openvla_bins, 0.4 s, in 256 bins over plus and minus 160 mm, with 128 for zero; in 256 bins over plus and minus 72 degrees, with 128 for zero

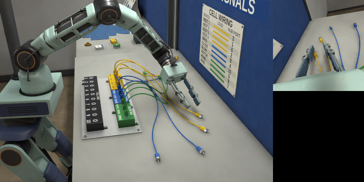R 222 43 1255, 41 78 -47, -89 23 -40, 40. Base. Camera 687, -3 -89 -45

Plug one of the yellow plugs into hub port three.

149 152 151 128 107 117 49 128 128 128
